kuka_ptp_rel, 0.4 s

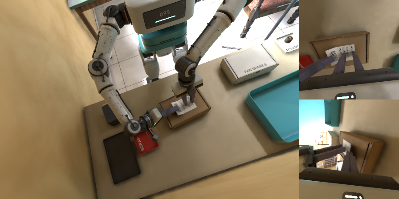R joints 91 26 -110 48 -17 82 -8, 544 -72 89, -28 80 -52, 10 -52 -85, 0. L joints 121 0 -126 79 118 -64 77, 527 2 90, 20 4 -98, -19 98 0, 27. Torso joints 295. Base. Camera 774 -130 846, -39 -7 -92, 23 96 -17

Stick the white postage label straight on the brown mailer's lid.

R: PTP_REL {A1 -0.05, A2 0.54, A3 0.06, A4 0.83, A5 -0.06, A6 -0.92, A7 -0.15}
R: GRIP(16.5)
L: PTP_REL {A1 -0.90, A2 -1.14, A3 -1.25, A4 -0.67, A5 0.21, A6 1.38, A7 0.07}
